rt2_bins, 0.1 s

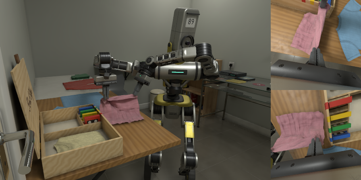R 374 -396 127, 0 0 -100, 58 -81 0, 2. L 261 -252 121, 31 -43 -85, -81 -58 0, 2. Base. Camera 1257 -110 423, -95 -14 -27, -14 99 1

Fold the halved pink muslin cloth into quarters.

0 128 128 128 128 128 128 246 128 128 128 128 128 128 245 128 128 128
